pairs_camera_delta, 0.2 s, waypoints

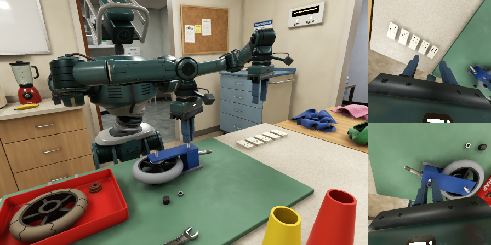R 13 47 632, 4 95 31, -55 28 -78, 12. L 279 -88 751, 5 95 31, -70 25 -66, 53. Base. Camera 360, -5 -95 -31

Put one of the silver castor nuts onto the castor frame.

R: position x=+0 y=+9 z=+3 rotation rx=+0.0 ry=+0.1 rz=+0.0 grip=-5 | L: position x=+0 y=+0 z=+0 | base forward=+0 left=+0 turn_left=+0.0
